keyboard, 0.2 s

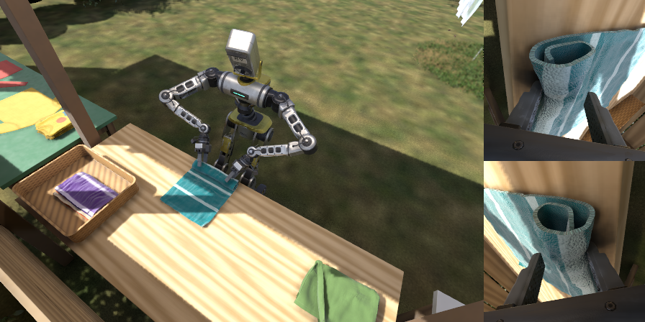R -172 1097 919, -4 70 -71, 40 67 63, 51. L -9 1097 817, -60 71 -37, -40 -67 -63, 51. Base. Camera 1936, 4 75 66, 100 -6 0

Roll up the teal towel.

R> f2 i1 l1 x4 L> f2 i1 l1 x4
